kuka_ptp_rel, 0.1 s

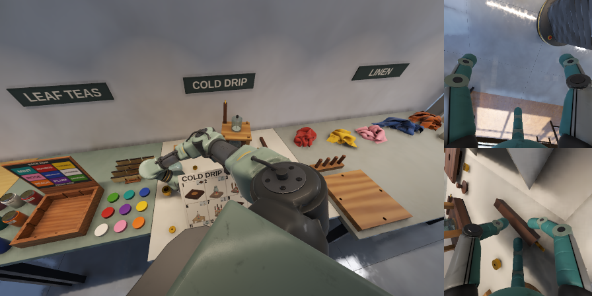R joints 65 32 -99 72 126 -135 51, 414 -342 32, -50 -47 -73, 52 51 -69, 39, tips 0 -27 147, 24 14 146, -24 14 146. L joints 110 26 67 127 33 109 79, 95 540 373, 0 0 -100, 0 -100 0, 142, tips 0 82 147, 71 -41 147, -71 -41 147. Torso joints 416. Base. Head -57 43. Camera 71 -68 696, 40 -61 -69, -84 -55 0

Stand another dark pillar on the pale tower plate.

R: PTP_REL {A1 -0.41, A2 -0.14, A3 0.33, A4 -0.41, A5 -0.48, A6 0.10, A7 -0.29}
R: GRIP(39.0)
